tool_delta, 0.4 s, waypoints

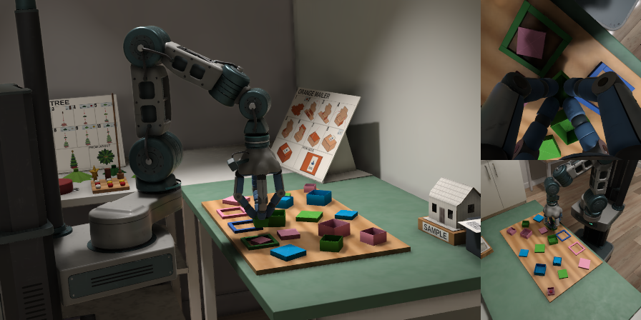R 22 461 1546, 0 100 0, -12 0 99, 15, tips 0 -18 158, 18 0 158, 0 17 158, -16 0 158. Base. Camera 535, -1 21 98, 100 6 0

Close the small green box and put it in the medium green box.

R447445478500500523486t500505498i493500498m500494497r506500497 B500500500
